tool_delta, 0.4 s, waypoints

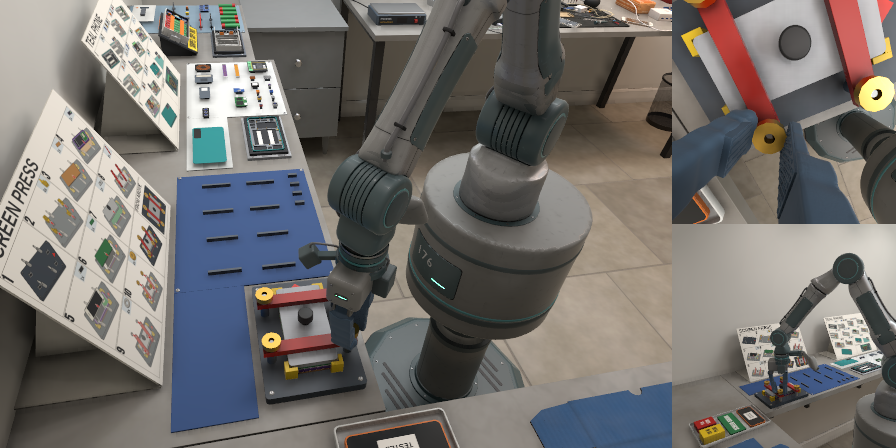R 66 596 484, 1 100 4, 45 -4 89, 25. Base. Camera 657, 4 64 77, 100 -6 0

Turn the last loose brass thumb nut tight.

R489494500501495614492 B500500500
